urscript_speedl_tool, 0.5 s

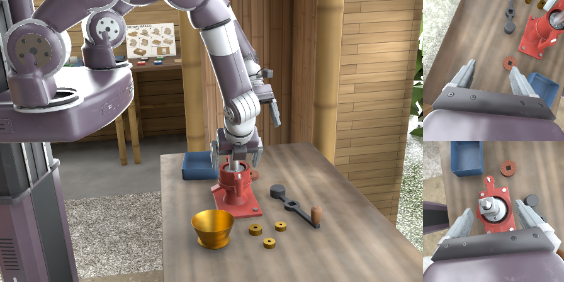R 40 429 999, -6 82 57, 99 1 10, 94. L 144 409 1233, 19 82 -54, -95 1 -31, 76. Base. Camera 552, -2 35 94, 100 5 0

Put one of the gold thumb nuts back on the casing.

speedl(in_tool([-0.031, 0.007, -0.092, 0.01, -0.16, -0.70]), a=5) # right
rq_move(1) # right
speedl(in_tool([0.000, 0.000, 0.000, 0.00, 0.00, 0.00]), a=5) # left
rq_move(48) # left
set_base([0.000, 0.000, 0.000])
